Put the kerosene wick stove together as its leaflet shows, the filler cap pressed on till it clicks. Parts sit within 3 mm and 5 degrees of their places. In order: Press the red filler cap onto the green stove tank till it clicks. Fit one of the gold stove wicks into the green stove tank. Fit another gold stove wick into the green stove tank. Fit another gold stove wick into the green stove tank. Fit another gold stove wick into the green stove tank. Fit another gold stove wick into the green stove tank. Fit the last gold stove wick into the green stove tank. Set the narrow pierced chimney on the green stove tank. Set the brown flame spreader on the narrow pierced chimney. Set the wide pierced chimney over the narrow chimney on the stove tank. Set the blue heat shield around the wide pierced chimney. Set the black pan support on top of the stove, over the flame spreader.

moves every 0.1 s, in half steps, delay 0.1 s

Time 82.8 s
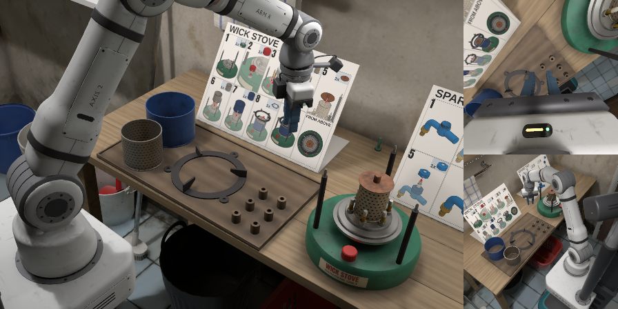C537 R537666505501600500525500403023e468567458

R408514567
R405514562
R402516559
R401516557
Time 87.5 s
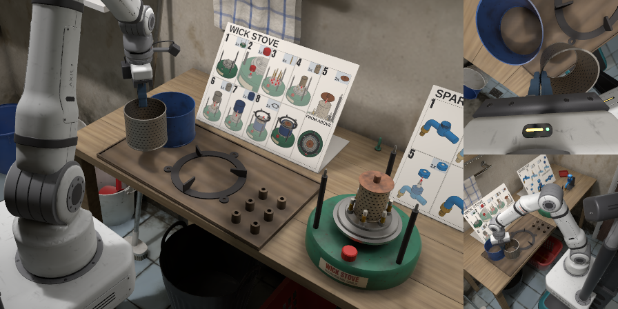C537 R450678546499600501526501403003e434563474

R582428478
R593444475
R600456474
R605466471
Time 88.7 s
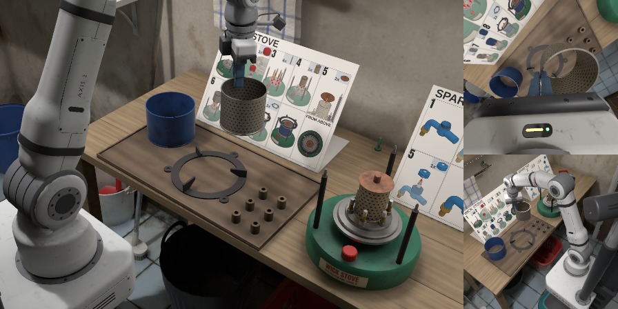C537 R512653527499600501526501403003e452562462

R595474444
R594474440
R591476435
R586476431
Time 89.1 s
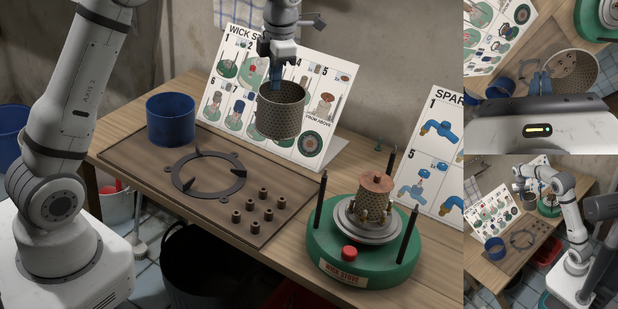C537 R532647515499600501526501403003e461564460

R584474429
R581474426
R580476424
R578476421
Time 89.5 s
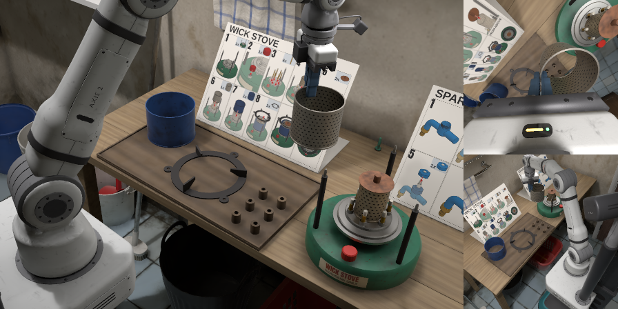C537 R550642500499600501526501403003e469567456

R580476422
R580480422
R578486423
R572508428
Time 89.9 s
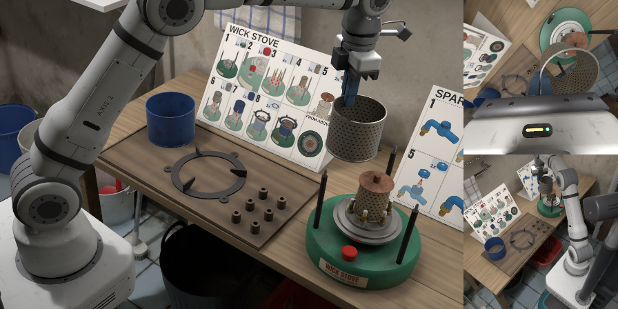C537 R567638484499600501526501403003e479571451

R561532439
R539546462
R517544484
R501526498
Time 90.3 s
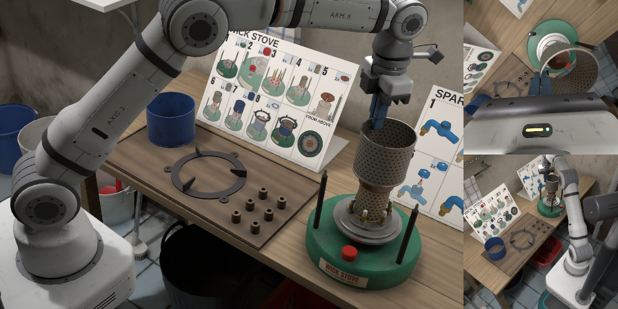C537 R578645473499600501526501403003e488578448

hold
hold
R500498500
R500500500
R498506499498500499500
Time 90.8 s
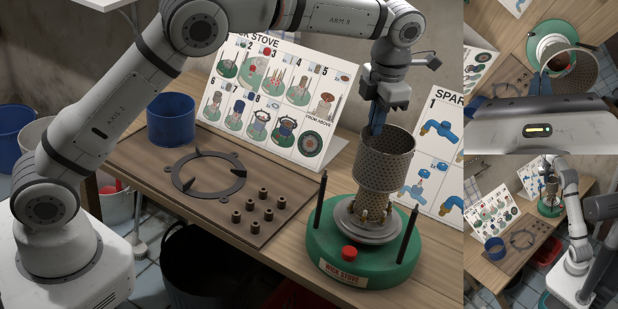C537 R578647473499600501526501403003e489578448

R497516497496500499500
R498534499
R500550500
R500560500
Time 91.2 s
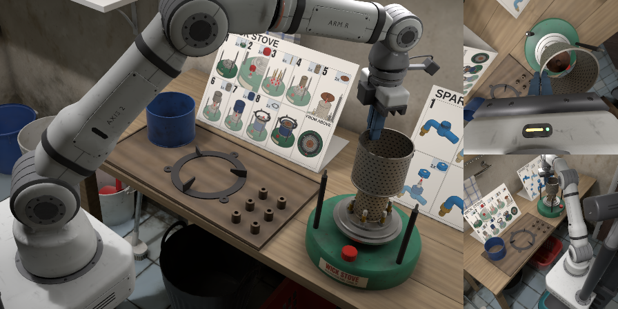C537 R578651473500600499526499403003e489578448

R500564500
R498566499
R500564500
R500548500
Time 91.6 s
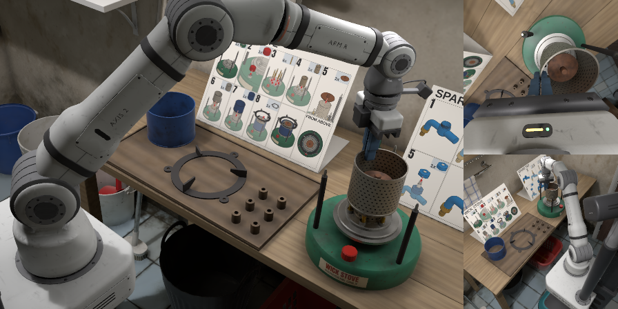C537 R578665473500600499526499403003e491581449

R500530500
R499518498
R499514498
R500508500
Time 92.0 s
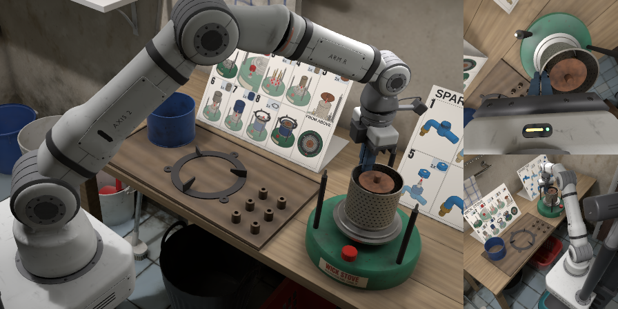C537 R578673473500600499526499403003e493582449

R500502500
hold
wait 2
R500500500500500500510
R500498500500500500506
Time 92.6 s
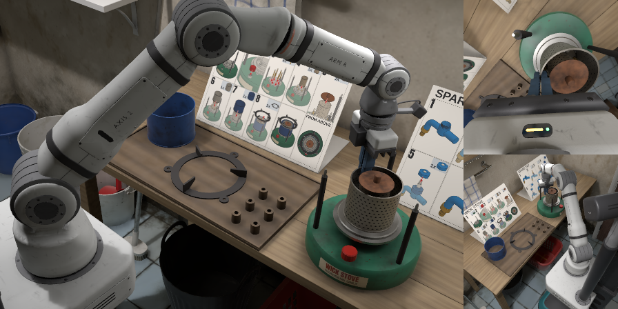C537 R578674473500600499526499403003e493583449

hold
hold
hold
hold
R500492500
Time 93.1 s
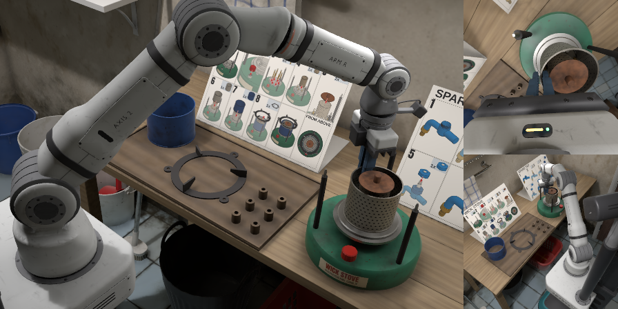C537 R578674473500600499526499403008e494583449

R498482499
R498470499
R497462503
R483456527
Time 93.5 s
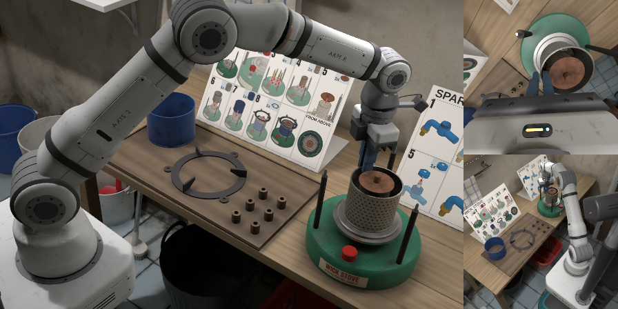C537 R577669473500600499526499403008e493582449

R468456554
R451474576
R442496588
R438510596
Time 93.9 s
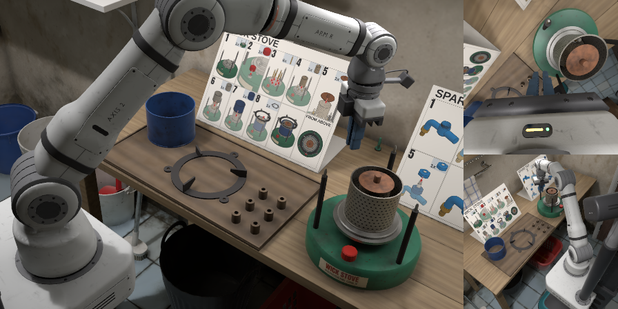C537 R570663485500600499526499403008e487578452

R438512597500500500505
R438512596
R438514596
R436512595502500501500
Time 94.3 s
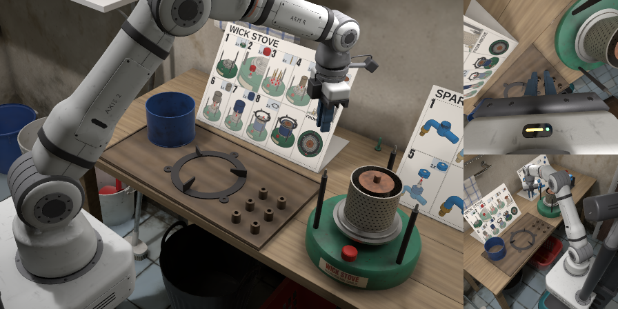C537 R557665505500600499526499403013e481576461

R435512593
R431512590
R429512589
R426512586
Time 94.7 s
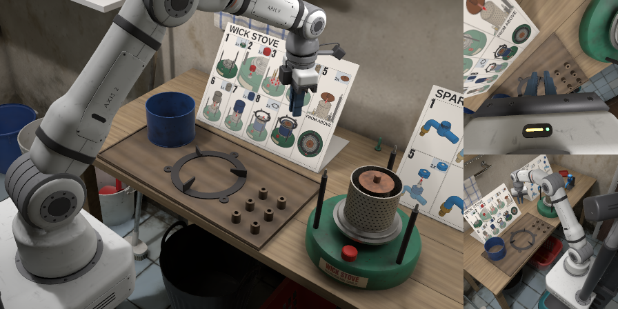C537 R543668524500600499526499403013e475576469

R423512583
R418512578
R416512577502500501503
R413512574
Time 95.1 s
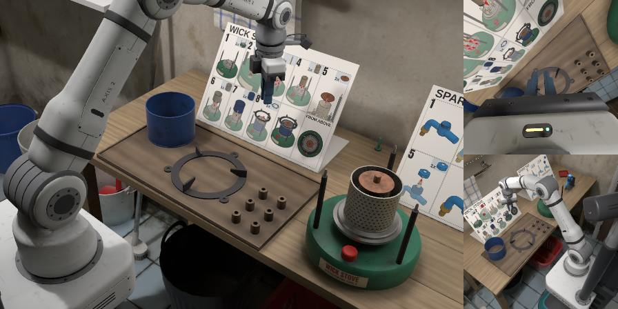C537 R526671542500600499526499403013e469576477

R410512570502500501504
R407512565
R405512562
R404512560
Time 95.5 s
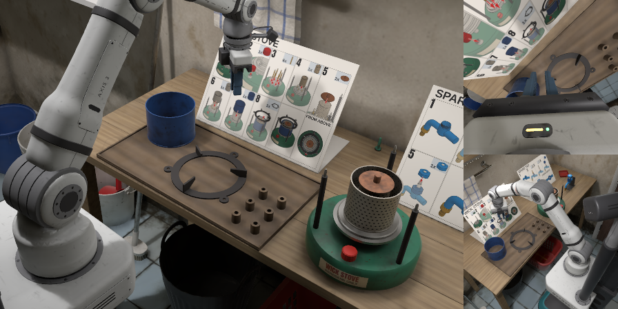C537 R507673556501600500526499403017e461576484

R402512559
R401512557
R401512555500500500503
R401512555
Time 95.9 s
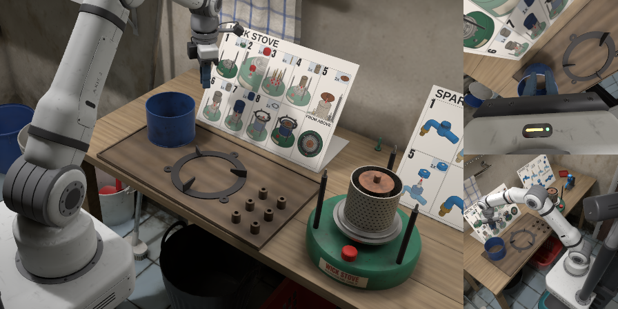C537 R486676568501600500526499403017e452577490

R401514555
R406522552
R416532546
R444540531
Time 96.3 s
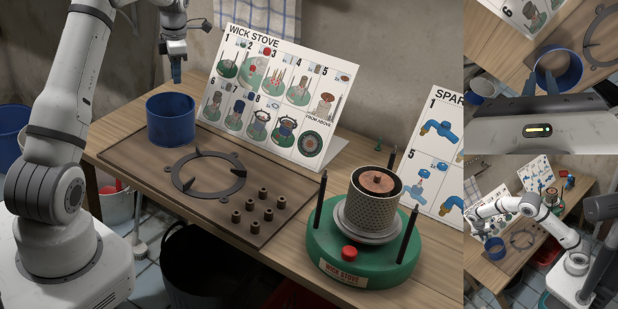C537 R466680579501600499526499403020e444581497

R473540516
R493526504
hold
hold
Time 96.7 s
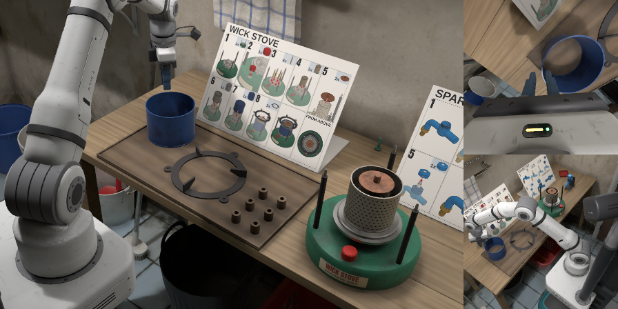C537 R460687582501600499526499403020e441585502

hold
R503514497501500502500
R505528495
R505536495
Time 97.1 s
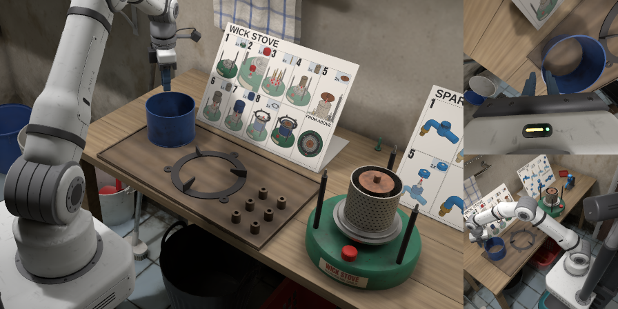C537 R460689582500600500526500403020e441585502

R501534498
R500524500
R500516500
hold
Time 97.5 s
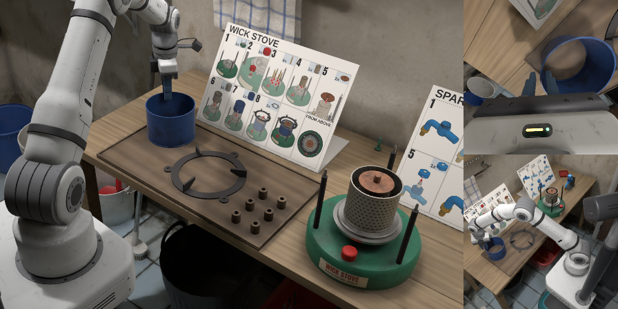C537 R461695582500600500526500403020e442587504

hold
hold
R500500500500500500480
hold
hold
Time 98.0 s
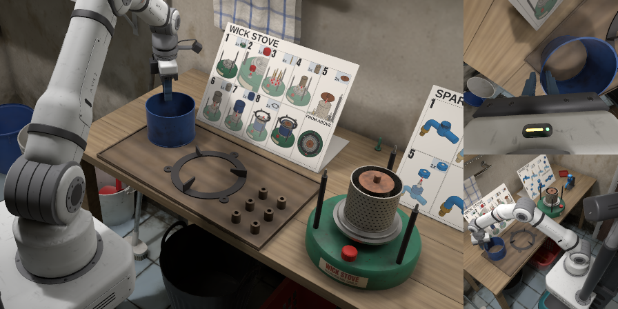C537 R461696582500600500526500403015e442588504

hold
hold
hold
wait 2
R500486500
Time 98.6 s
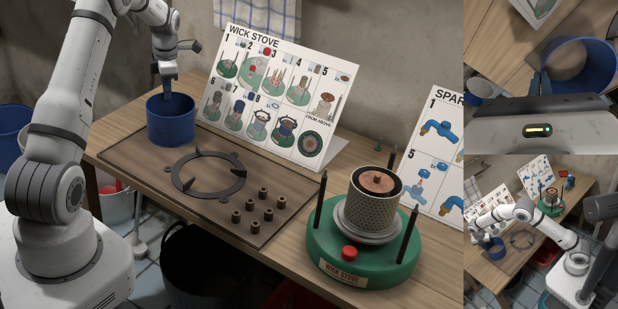C537 R461696582500600500525500403002e442588504

R503468497
R520446487
R541432476
R567438464
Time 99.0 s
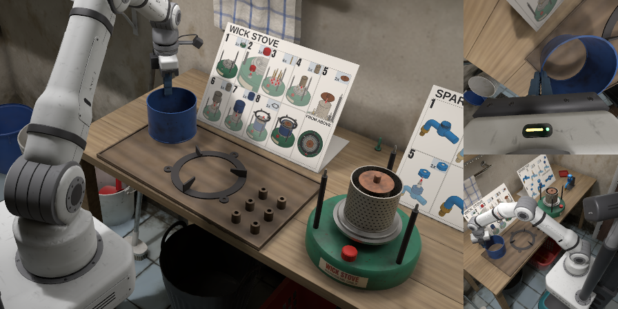C537 R462690581500600500526500403002e442585502

R584450454
R592462449
R594462450
R594464450
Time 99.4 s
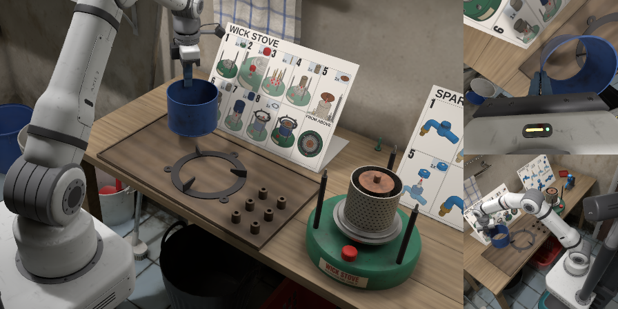C537 R479679572499600501526501403002e449579494

R594464450
R592464449
R592462449
R591464445
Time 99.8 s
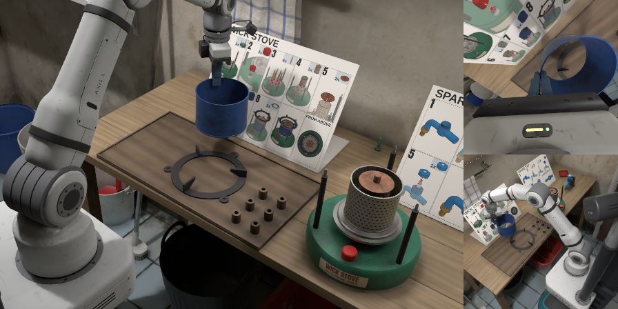C537 R498672562499600501526501403002e456576487

R589464443
R586462440
R584462437
R583462433
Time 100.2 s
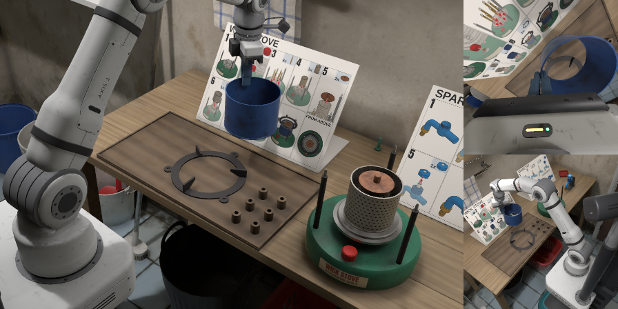C537 R517664550499600501526501403002e463575480

R578464429
R575462426
R573462424
R572462422
